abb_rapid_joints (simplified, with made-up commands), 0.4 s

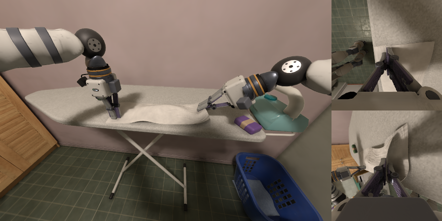R joints 137 52 70 97 -45 -46 48, 504 -107 927, 25 72 -65, -21 -61 -76, 2. L joints 142 40 69 86 -68 -91 -52, 474 226 898, 0 0 -100, 100 -7 0, 0. Torso joints 378. Camera 153 6 1154, 82 6 -57, 7 -100 0
T_ROB_R: MoveAbsJ [137.0,52.1,69.9,97.3,-45.3,-46.0,48.5], v10, fine, tool0;
T_ROB_R: g_MoveTo 1.9;
T_ROB_L: MoveAbsJ [141.8,39.8,69.1,85.7,-67.6,-90.8,-52.1], v10, fine, tool0;
T_ROB_L: g_MoveTo 0.0;
Set_torso [378.1];

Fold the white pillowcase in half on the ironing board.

T_ROB_R: MoveAbsJ [139.0,60.3,68.6,106.5,-48.6,-43.2,52.2], v100, fine, tool0;
T_ROB_R: g_MoveTo 0.5;
T_ROB_L: MoveAbsJ [141.8,39.7,69.0,85.7,-67.7,-90.9,-52.0], v10, fine, tool0;
T_ROB_L: g_MoveTo 0.2;
